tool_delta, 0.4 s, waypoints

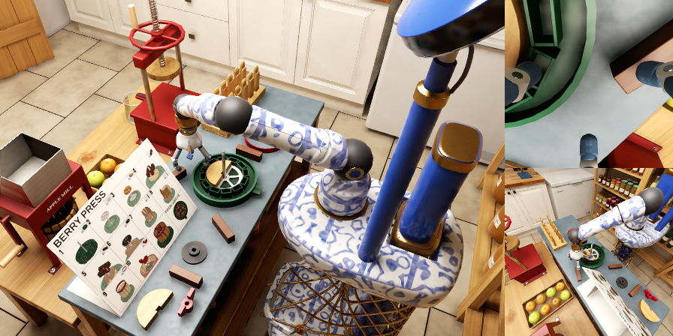R -198 1104 1039, -1 100 0, -92 -1 38, 87, tips 0 -52 146, 45 26 146, -45 26 146. Base. Camera 1164, 1 74 67, 100 -1 0

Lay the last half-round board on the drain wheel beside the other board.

R500495463500499482501t500501500i500499500m500501500 B500500500
